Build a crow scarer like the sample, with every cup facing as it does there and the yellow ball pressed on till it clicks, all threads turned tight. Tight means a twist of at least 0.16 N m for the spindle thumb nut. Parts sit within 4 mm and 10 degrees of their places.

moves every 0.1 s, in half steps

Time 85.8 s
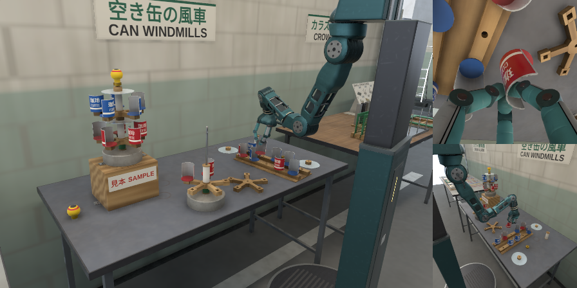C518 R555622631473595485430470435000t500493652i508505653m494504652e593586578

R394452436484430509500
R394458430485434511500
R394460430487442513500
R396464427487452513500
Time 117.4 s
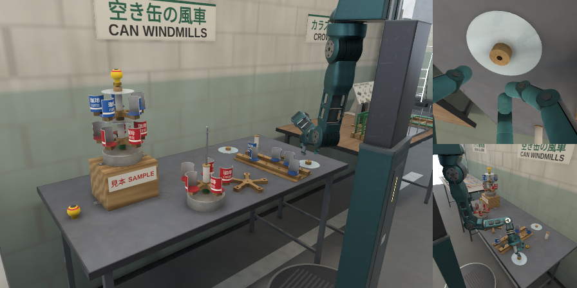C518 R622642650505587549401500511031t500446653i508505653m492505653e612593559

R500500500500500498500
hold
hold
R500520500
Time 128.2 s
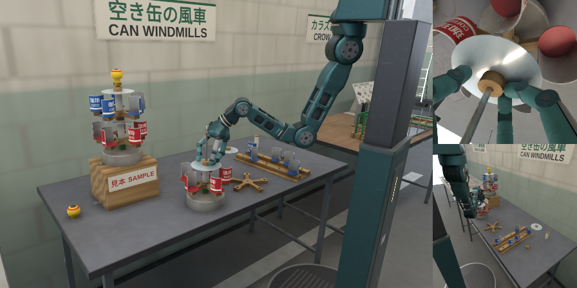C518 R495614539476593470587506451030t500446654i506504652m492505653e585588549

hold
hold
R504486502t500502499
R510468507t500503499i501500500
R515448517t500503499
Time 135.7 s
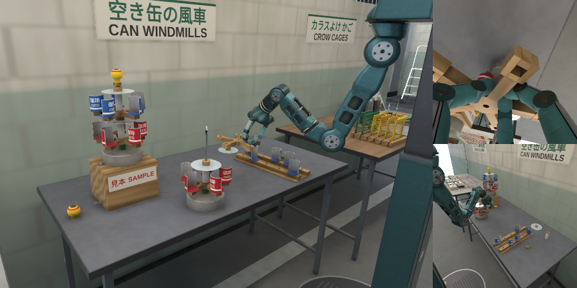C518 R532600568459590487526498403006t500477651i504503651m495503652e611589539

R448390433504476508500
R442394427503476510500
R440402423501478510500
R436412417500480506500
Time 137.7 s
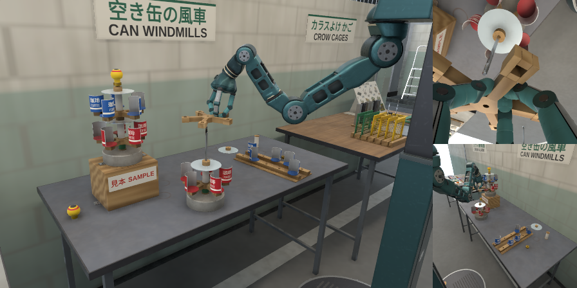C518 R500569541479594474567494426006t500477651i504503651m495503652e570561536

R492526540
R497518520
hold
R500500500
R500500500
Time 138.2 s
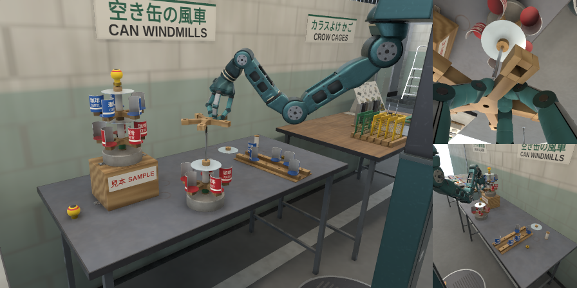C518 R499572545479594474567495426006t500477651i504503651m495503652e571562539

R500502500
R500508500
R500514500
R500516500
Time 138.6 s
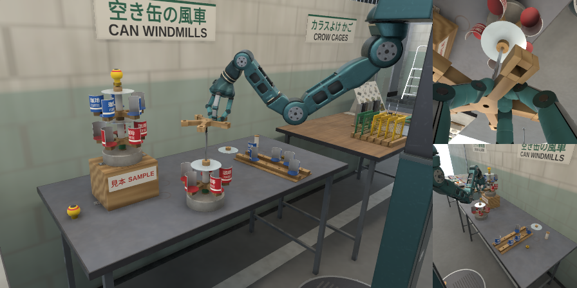C518 R499574545479594474567495426006t500477651i504503651m495503652e572563539

R500516500
R500510500
hold
hold
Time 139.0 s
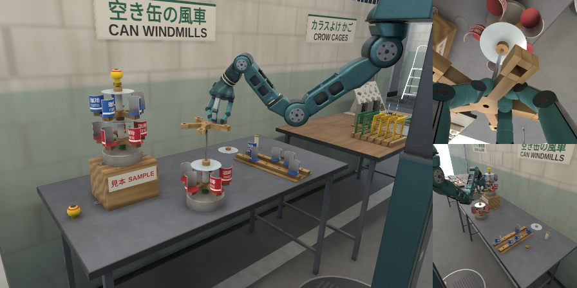C518 R499576545479594474567495426006t500477651i504503651m495503652e573564539

R500526500
R500554500
R500574500
R500578500
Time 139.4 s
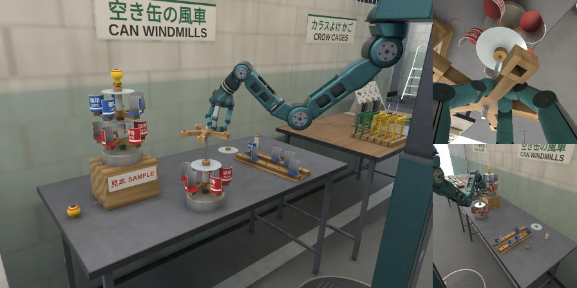C518 R499586545479594474567495426006t500477650i504503651m495503652e577568538

R502580500
R500578500
R500574500t500537475i457475445m544474443
R500564500t500534479i459476453m542476451
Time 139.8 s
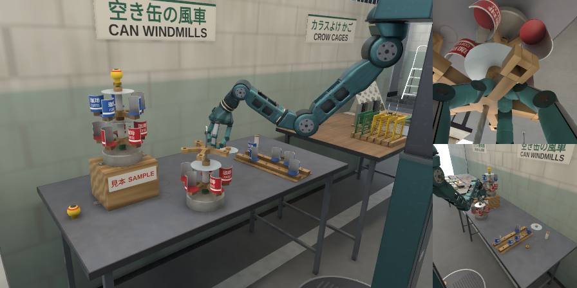C518 R499603545479594474567495426006t500477651i504503651m495503652e583574537

R500548500t500530482i462478460m539477458
R500530500t500532480i460477456m541476454
R502516500t500530482i462478460m539477458
hold
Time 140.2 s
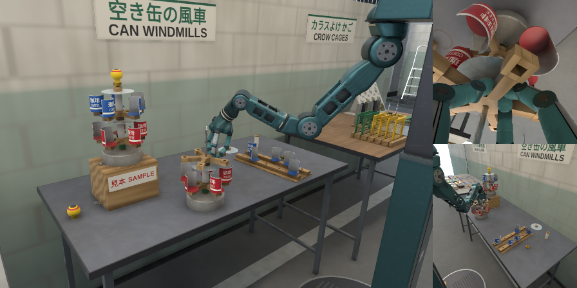C518 R499610545479594474567495426006t500477651i505503652m495503652e585576537

R500500500
hold
Rt500512494i476486481m526485479
Rt500474500i503502501m498501500
Rt500470499
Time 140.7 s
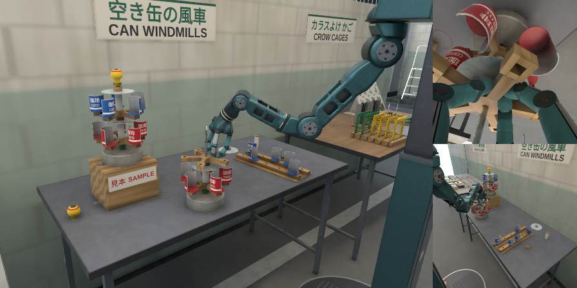C518 R499610545478594474567495426009t500474650i505503652m494503653e585576536

Rt500470499
Rt500481499
Rt500497501
Rt500505502
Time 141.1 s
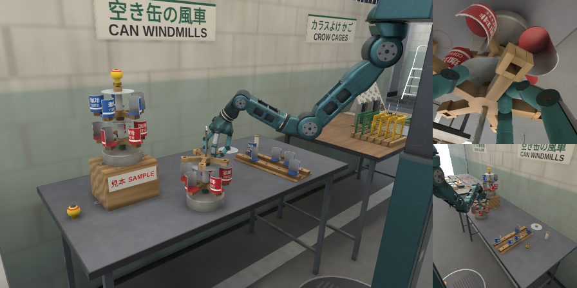C518 R499610545479594474567495426033t500443650i508505653m493504653e585576536

Rt500508502
Rm499501500
hold
hold
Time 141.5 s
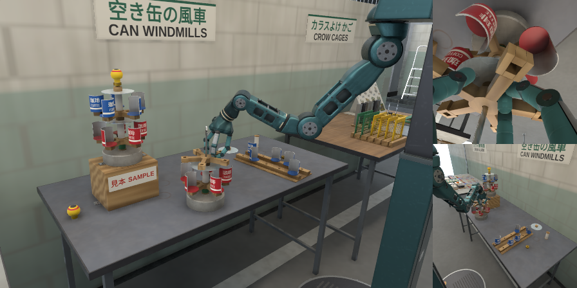C518 R499610545479594474567495426028t500451652i508505653m493504652e585576536

R504482502
R510464507
R517446519500502500500
R520436535498508500500t500499500
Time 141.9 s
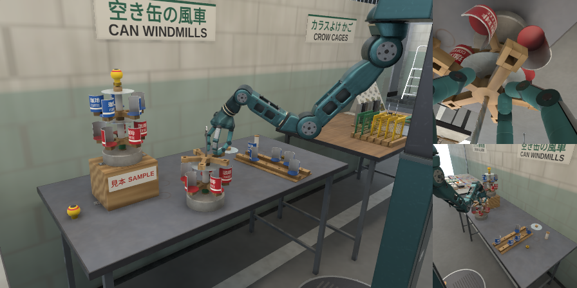C518 R501604547478594474566495425028t500451652i508505653m492505652e585575537

R524444573498524504500m501500500
R528464609496540508500
R529482629497550510500
R527492629499552514500
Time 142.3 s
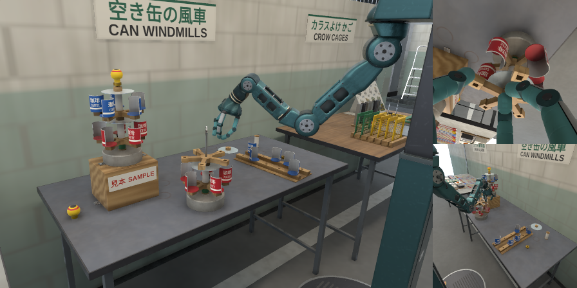C518 R505595563469592478550496413029t500450652i508505653m492504653e587575545

R522496607499544514500
R516498577501532510500
R508498540500516506500
R503500512
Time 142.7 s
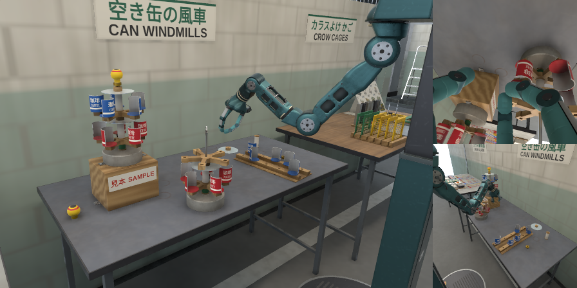C518 R509594585456589488523498403029t500450652i508505653m492504653e590576550

hold
hold
B503500498
R500500500 B513500494
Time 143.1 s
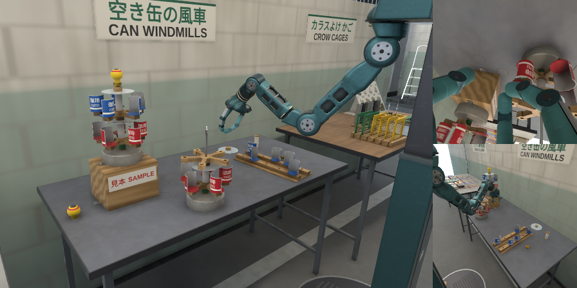C518 R509594585455589488523499403029t500450652i508505653m492504653e590576550

B527500488
B541499482
B552499477
R494506508500502498500 B559499474
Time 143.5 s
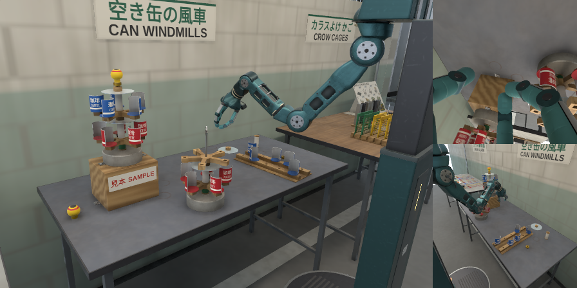C518 R503594603455589491518499402029t500450652i508505653m492504653e581576565

B562499473
R502500500500500500500 B562499471
B558499472
B550499476
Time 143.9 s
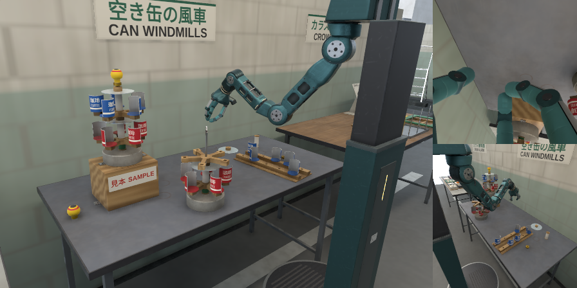C518 R493594635455589495509499400029t500450652i508505653m492504653e568576589

B539499481
R502496496 B526500488
B511500495
hold
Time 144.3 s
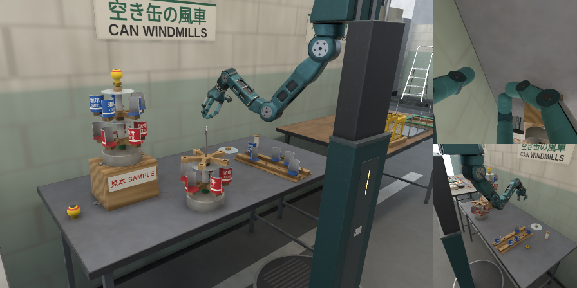C518 R489595651455589496505498400029t500450652i508505653m492504653e563576601

hold
hold
R498502502
hold
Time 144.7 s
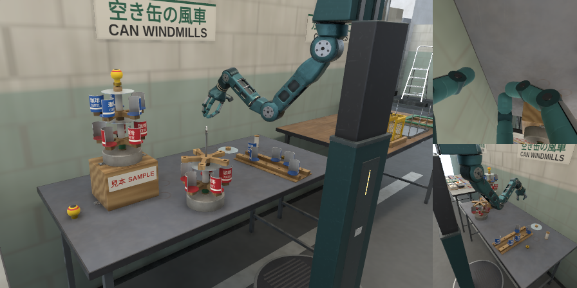C518 R490594649454589497505499400029t500450652i508505653m492504653e563576601

hold
hold
hold
R517510515500508496500
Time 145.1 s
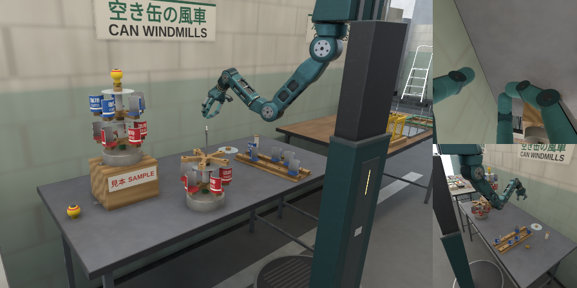C518 R489594649455589497505499400029t500450652i508505653m492504653e563576601

R532524536498516492500
R553540559497526488500
R570548574497534484500
R580552582499540484500
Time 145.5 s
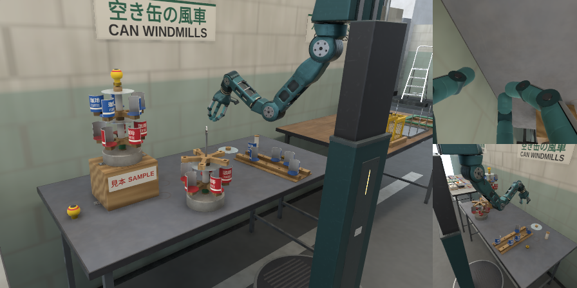C518 R500602660462592502487497401029t500450652i508505653m492504653e566577604

R582552582501540486500
R584554582503540488500
R586552582505542490500
R588552581508542494500
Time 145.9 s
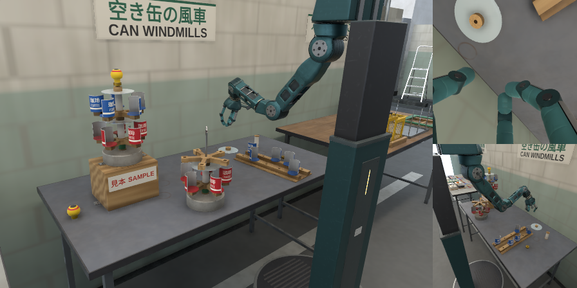C518 R518613678472595513459501409029t500450652i508505653m492504653e570577608

R588550579510540495500
R588550577512538497500
R590548577516538501500
R592546577518536505500
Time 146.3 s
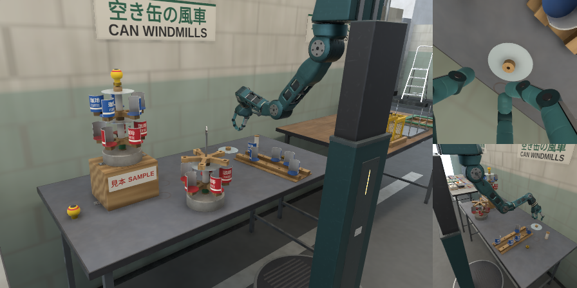C518 R537624696479594528435508425029t500450652i508505653m492504653e576577612

R594544575521538511500
R592538571521540521500
R588530563520542529500
R560522543513532527500
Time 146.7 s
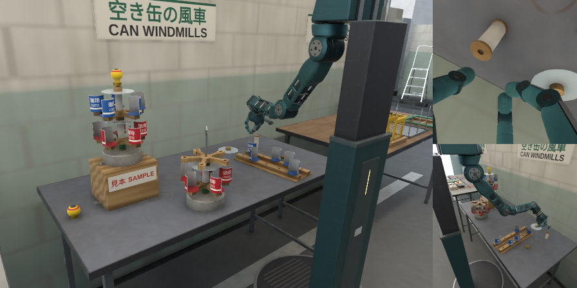C518 R557632711478586547415506448029t500450652i508505653m492504653e583577616

R531516520507520520500
R510508505503510510500
hold
R500500500
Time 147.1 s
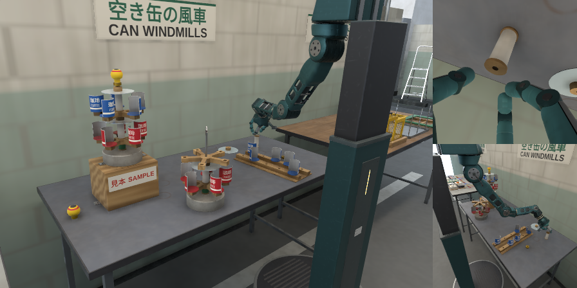C518 R561634714474582551410499456029t500450652i508505653m492504653e585578617

hold
R500502500
R502518500
R504536502502500498500
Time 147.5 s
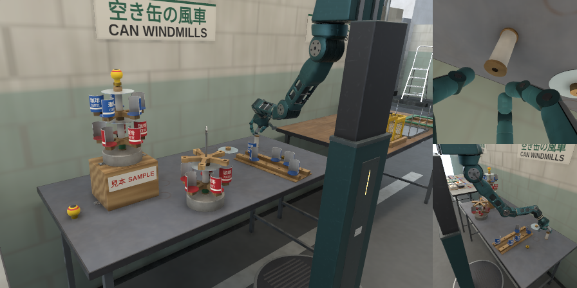C518 R561635714475582551410500456029t500450652i508505653m492504653e585577617

R502546502
R500550502
R500544500
R502534500
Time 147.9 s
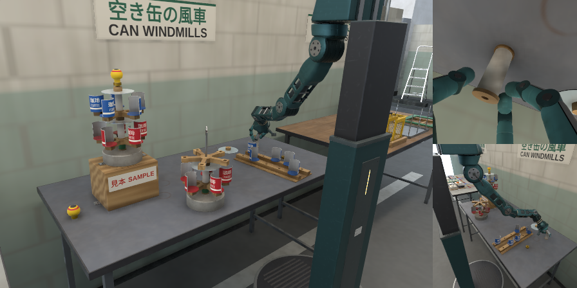C518 R561645714475582552410501456029t500450652i508505653m492504653e584575620

R504518502
R508508504
hold
hold
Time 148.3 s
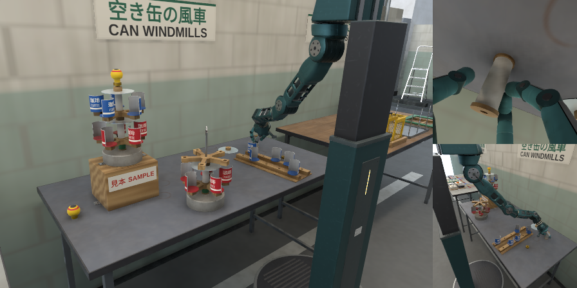C518 R563648715475582552410501456029t500450652i508505653m492504653e584574622

hold
Rt500507501i496498498m503498498
Rt500503502
Rt500503502
Rt500503502i497498498m503498498
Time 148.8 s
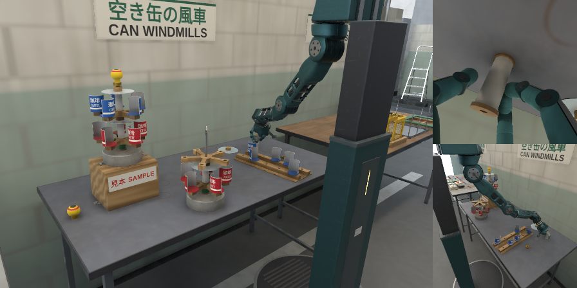C518 R563648715475582552410501456025t500454654i507504652m493504652e584574622

Rt500503502
Rt500504502
Rt500504502i497498498
hold
